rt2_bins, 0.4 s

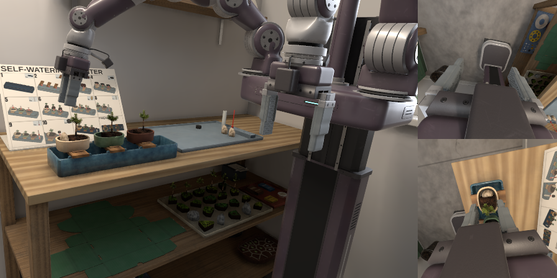R 567 -444 206, 21 1 -98, 3 -100 0, 40. L 379 167 251, 0 0 -100, 0 -100 0, 94. Base. Camera 842 469 380, -65 -71 -27, -76 65 10

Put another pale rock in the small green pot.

0 53 108 124 128 134 128 146 128 128 128 128 128 128 0 128 128 128
